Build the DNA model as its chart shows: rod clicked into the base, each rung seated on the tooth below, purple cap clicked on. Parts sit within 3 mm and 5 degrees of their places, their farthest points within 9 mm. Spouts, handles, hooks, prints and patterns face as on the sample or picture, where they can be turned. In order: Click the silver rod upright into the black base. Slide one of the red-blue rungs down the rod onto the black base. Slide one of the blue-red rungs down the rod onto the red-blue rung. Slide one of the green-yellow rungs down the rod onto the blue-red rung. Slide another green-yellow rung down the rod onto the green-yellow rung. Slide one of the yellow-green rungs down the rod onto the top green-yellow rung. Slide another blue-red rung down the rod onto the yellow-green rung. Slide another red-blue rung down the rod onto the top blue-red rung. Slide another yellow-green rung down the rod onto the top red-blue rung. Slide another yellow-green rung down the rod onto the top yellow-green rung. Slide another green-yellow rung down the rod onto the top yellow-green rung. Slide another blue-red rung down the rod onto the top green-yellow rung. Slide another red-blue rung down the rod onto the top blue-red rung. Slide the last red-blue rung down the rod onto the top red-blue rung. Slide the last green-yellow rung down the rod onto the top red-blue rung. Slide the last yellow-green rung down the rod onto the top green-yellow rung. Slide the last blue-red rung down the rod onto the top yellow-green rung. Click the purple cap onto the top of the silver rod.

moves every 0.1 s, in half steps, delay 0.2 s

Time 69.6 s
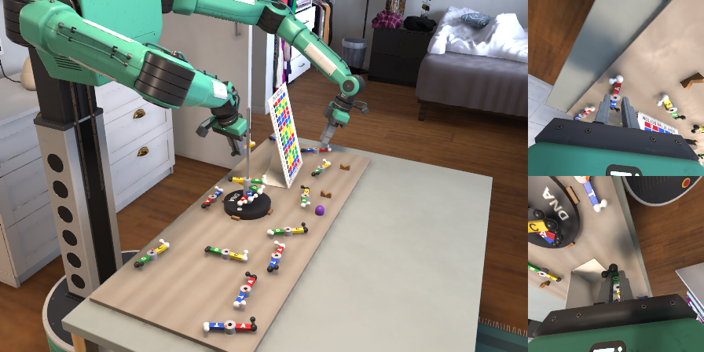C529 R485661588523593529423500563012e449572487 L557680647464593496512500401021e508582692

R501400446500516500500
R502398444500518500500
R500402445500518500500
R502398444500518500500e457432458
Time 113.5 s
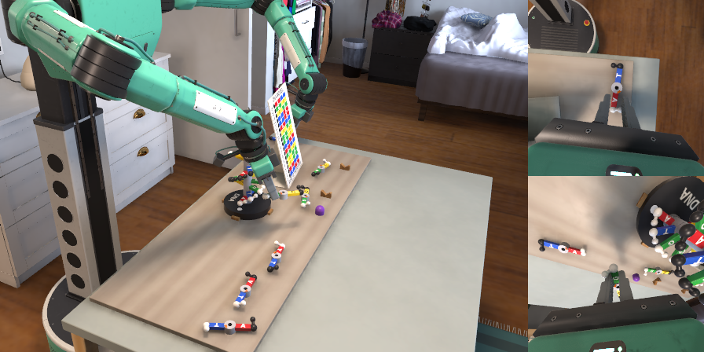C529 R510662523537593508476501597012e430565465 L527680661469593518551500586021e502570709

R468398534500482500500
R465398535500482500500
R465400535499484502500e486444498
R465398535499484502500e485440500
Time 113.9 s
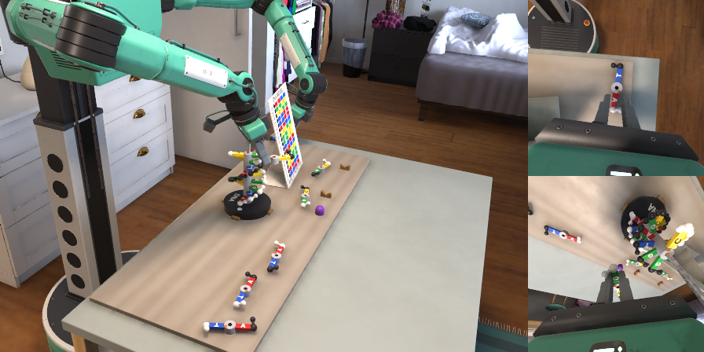C529 R502638531535593514463500593012e425548462 L527680661469593518551500586021e502570709

R467400536500484500500e484442502
R467402536502486501500e482446501
R465412535502492501500
R465426535
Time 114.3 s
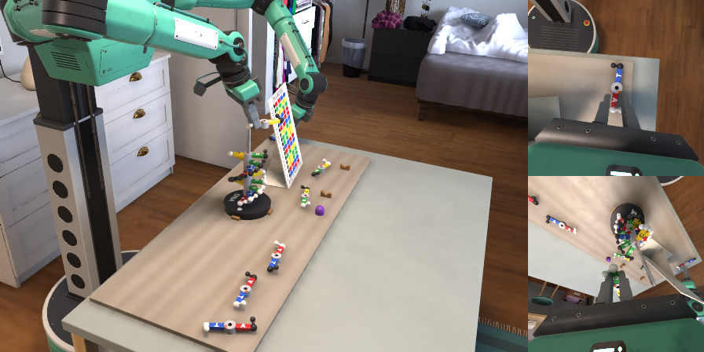C529 R497620538533593517454501589012e422538462 L527680661469593518551500586021e502570709

R464460537
R464490537
R473510528
R486516513
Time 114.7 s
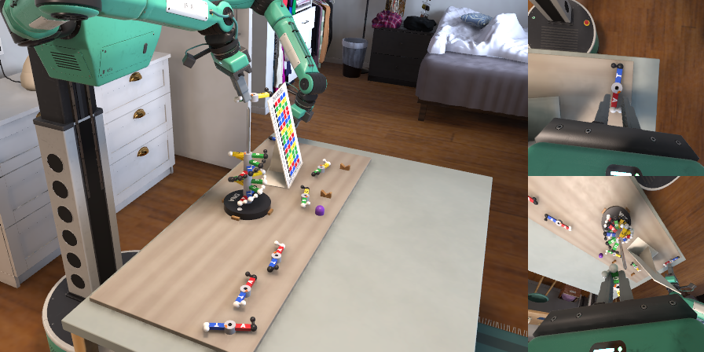C529 R489608547533593518452500588012e420530463 L527680661469593518551500586021e502570709

R492512503
R496504500
hold
hold
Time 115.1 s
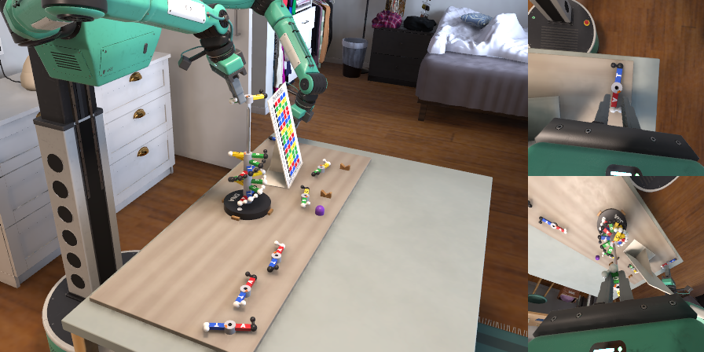C529 R487610549533593518452500588012e421531464 L527680661469593518551500586021e502570709

hold
R498506499
R498514499499498497500e507500505
R496522498e508504506
R496524498498500499500e510514502
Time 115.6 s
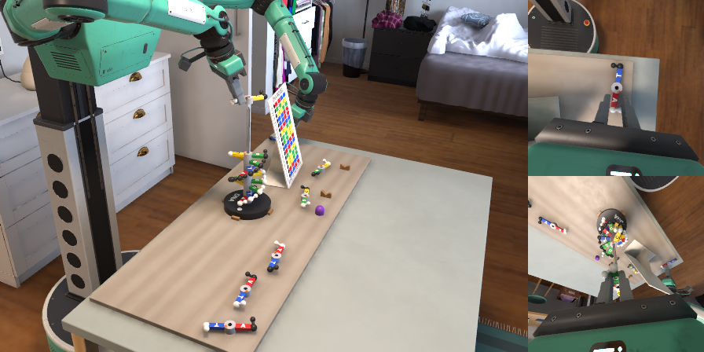C529 R487612549533593518451500587012e422531464 L527680661469593518551500586021e502570709

R496532498e514522504
R499540497
R496558498
R496574498
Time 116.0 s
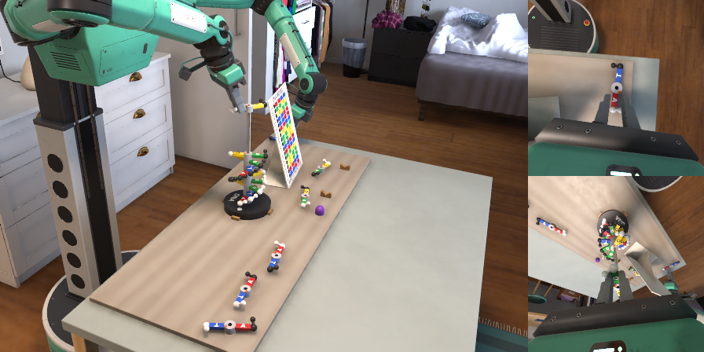C529 R487618549533593517451501587012e424533464 L527680661469593518551500586021e502570709

R496588498
R496590498e522556505
R496576498
R496560498
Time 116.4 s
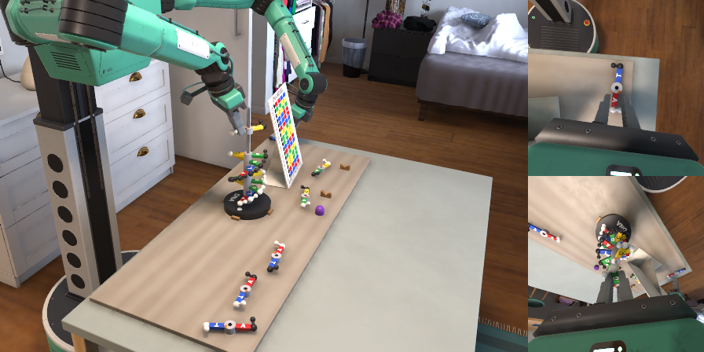C529 R487636549533593518451501587012e429546465 L527680661469593518551500586021e502570709

R496540498
R496522498
R498508499
R498502499500500500510
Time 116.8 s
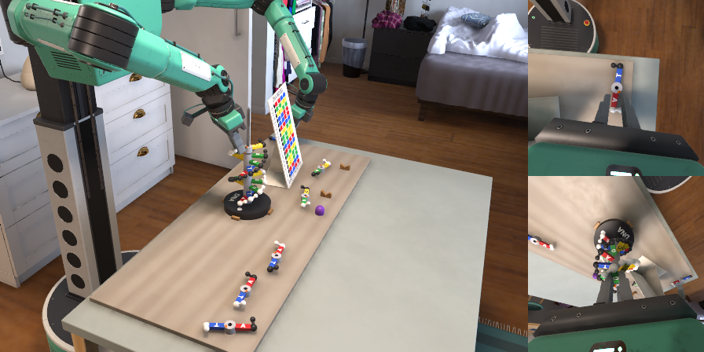C529 R487646549533593518451501587012e430553466 L527680661469593518551500586021e502570709

hold
hold
hold
hold
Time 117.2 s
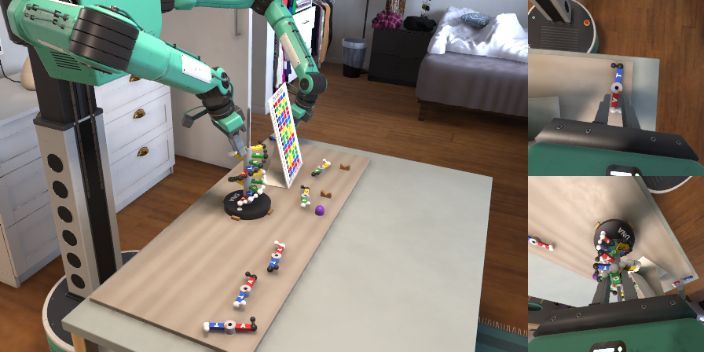C529 R487647549533593518451501587022e430553466 L527680661469593518551500586021e502570709

hold
R496496500
R496486500
R496474498
R495462496e493468497
R495456491
R493466475500504500500
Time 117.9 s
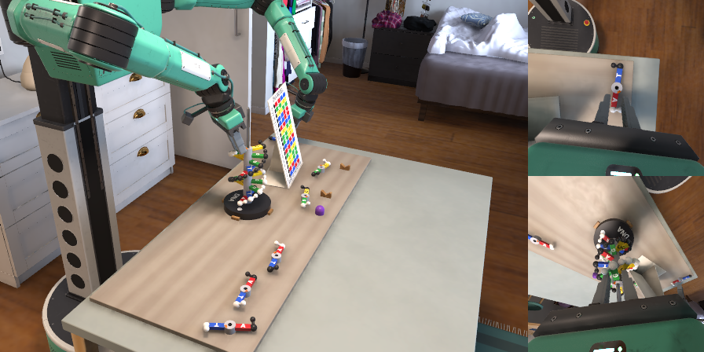C529 R487643549533593518451501587022e429549465 L527680661469593518551500586021e502570709

R494486454500506500500
R493506425500510500500
R493520405500512500500e443506460
R493528395500514500500
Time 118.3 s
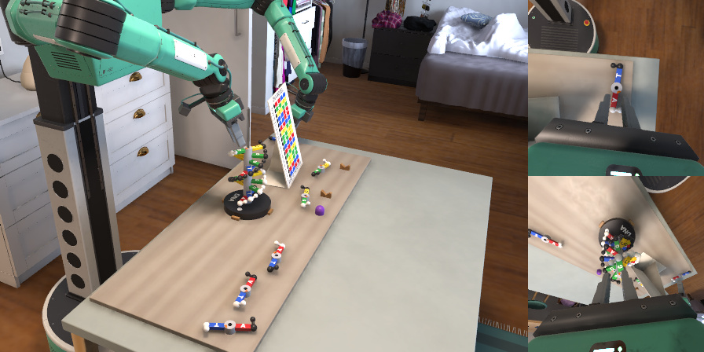C529 R487638542534593517454501589022e422547460 L527680661469593518551501586021e502570709

R492532392500514500500
R492536392500514500500
R491536394500514500500
R491536394500516500500e437536470
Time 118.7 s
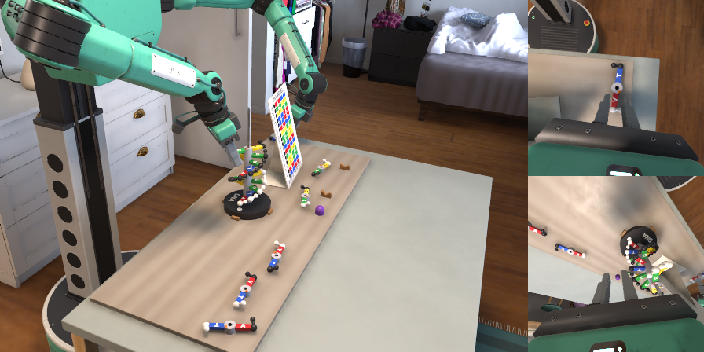C529 R485644520535593513463501593022e408550452 L527680661469593518551500586021e502570709

R492536392500516500500
R492538392500514500500
R493536395500514500500
R493536395500514500500
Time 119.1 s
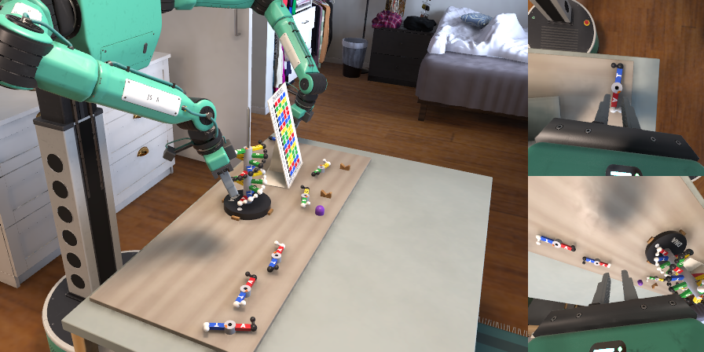C529 R484651500536593510472500596022e398555447 L527680661469593518551500586021e502570709

R494536393498514499500e463532490 Le502502496
R492538392498516499500
R491536396500516500500
R492536397500514500500
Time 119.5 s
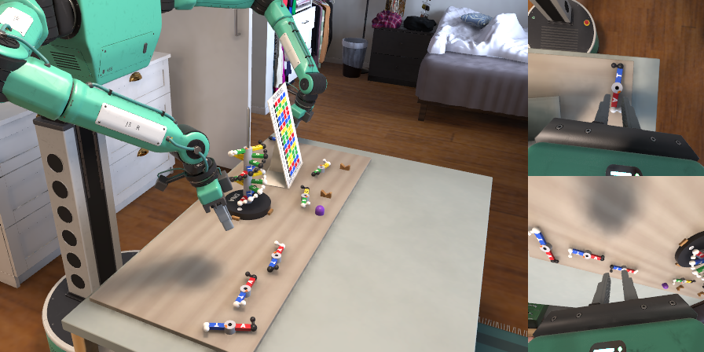C529 R483661475536593506483500599022e387562444 L527680661469593518551500586021e502570709

R493538395498514499500
R494540397498514499500
R493542401500514500500e507526503
R493542414501512498500e515524504
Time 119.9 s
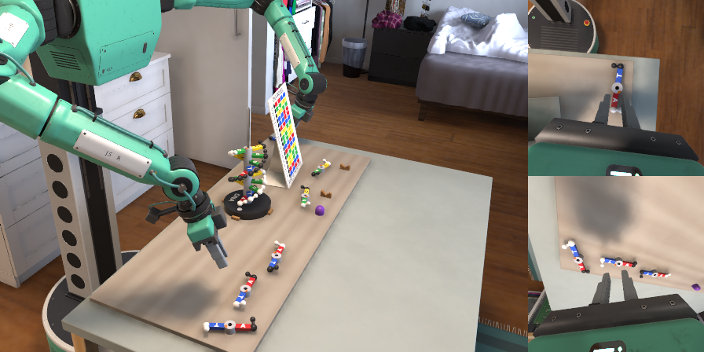C529 R482669452537593502494500600022e384567444 L527680661469593518551500586021e502570709

R495542430498510499500
R496534455498506499500
R496524479
R497510492
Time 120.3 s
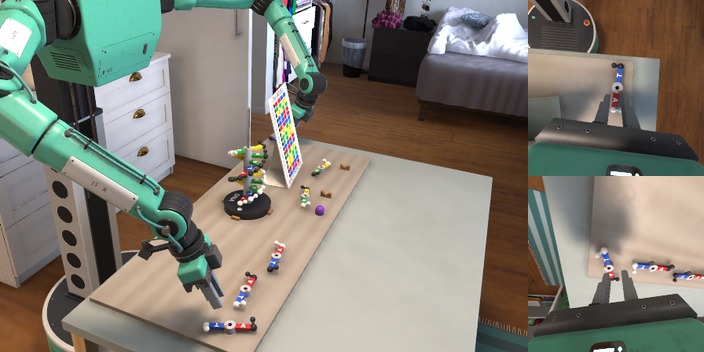C529 R481678436537593500501500600022e386570444 L527680661469593518551500586021e502570709

hold
R499498502
R498498504500502500500
hold
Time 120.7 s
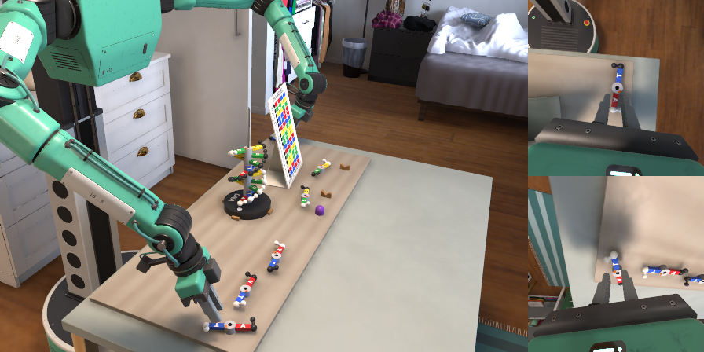C529 R480681433537593499502500600022e386573445 L527680661469593518551500586021e502570709

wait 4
R499498502
R501498503
hold
hold
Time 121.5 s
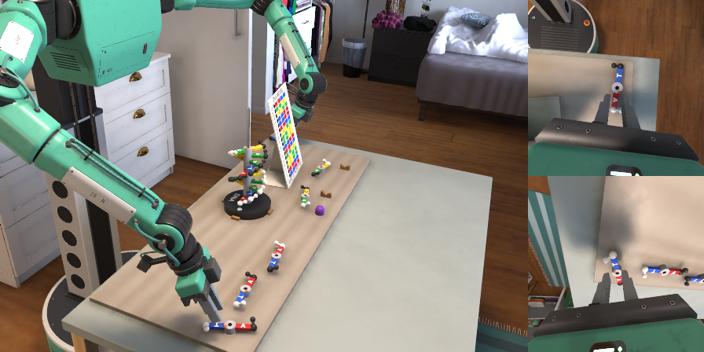C529 R480681433537593499503500600022e386573445 L527680661469593518551500586021e502570709

hold
R497506501
R497518501
R497532503
R499536502
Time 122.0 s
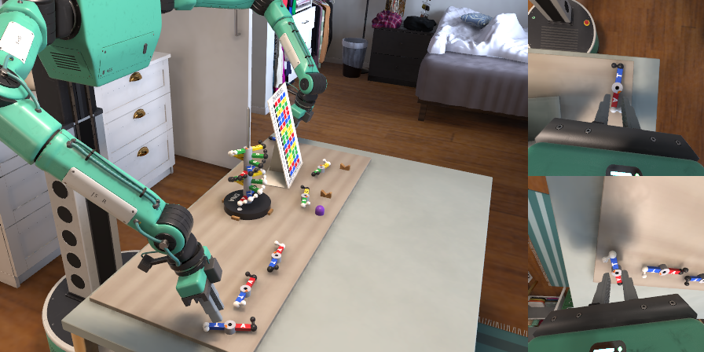C529 R481681433537593499503500600022e387573445 L527680661469593518551500586021e502570709

R499530502
R499518502
hold
R497500501
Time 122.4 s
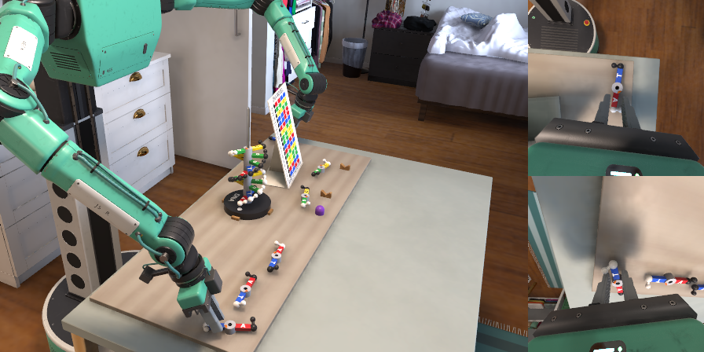C529 R481689434537593499503500600022e389578446 L527680661469593518551500586021e502570709

R497498501500500500479
hold
hold
hold
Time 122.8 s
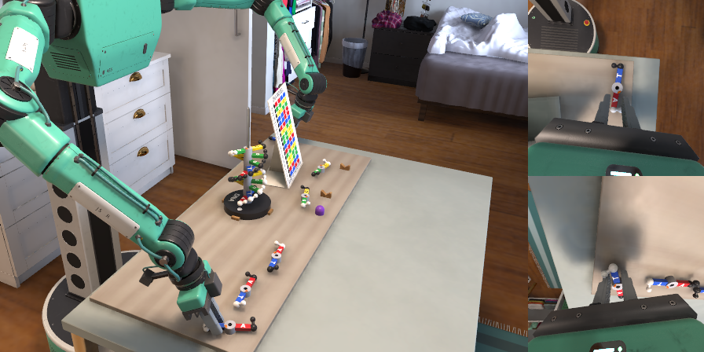C529 R481690434537593499503500600012e389579446 L527680661469593518551500586021e502570709

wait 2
R499496502
R499488502
R499474502
R498456504500498500500e496472494
R501440513500496500500
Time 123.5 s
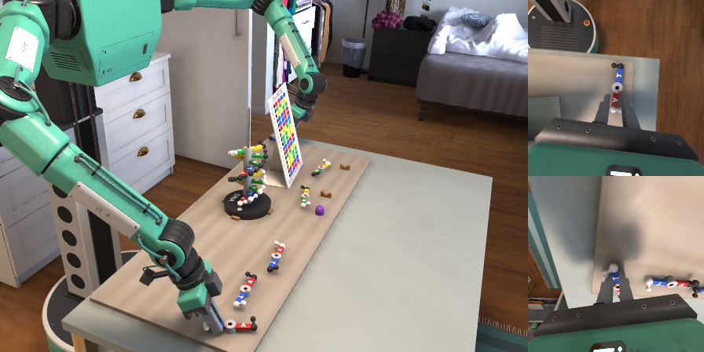C529 R481689434537593499503500600012e389577446 L527680661469593518551500586021e502570709

R507430534500490500500
R512428558500484500500
R518430575500478500500
R521432583500476500500e509466499
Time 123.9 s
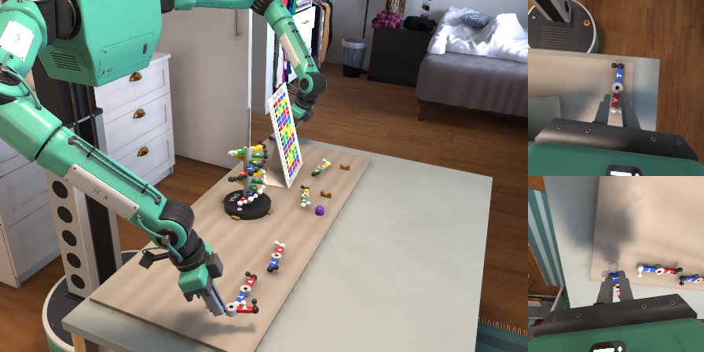C529 R482676438537593501498500600012e386569444 L527680661469593518551500586021e502570709

R521436587500474500500
R523438593500474500500
R523442593500474500500
R521442592500472500500e530480506
